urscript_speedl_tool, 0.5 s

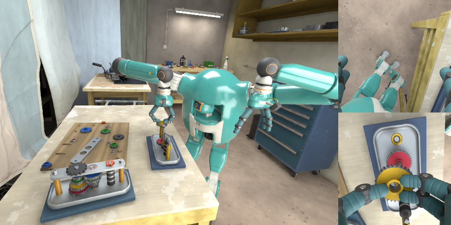R -9 360 790, -1 100 -1, 99 1 12, 13, tips 0 -16 130, 12 15 131, -12 13 131. L 351 286 631, 0 100 0, -95 0 -31, 126, tips 0 75 145, 12 -74 147, -12 -74 147. Base. Camera 503, 3 36 93, 100 -7 0

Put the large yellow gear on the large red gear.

speedl(in_tool([0.000, 0.016, 0.003, 0.00, 0.00, 0.00]), a=5) # right
rq_move(255) # right
set_thumb([0.000, 0.000, 0.000]) # right
set_index([0.000, 0.000, 0.000]) # right
set_middle([0.000, 0.000, 0.000]) # right
speedl(in_tool([0.000, 0.000, 0.000, 0.00, 0.00, 0.00]), a=5) # left
rq_move(0) # left
set_thumb([0.000, 0.000, 0.000]) # left
set_index([0.000, 0.000, 0.000]) # left
set_middle([0.000, 0.000, 0.000]) # left
set_base([0.000, 0.000, 0.000])
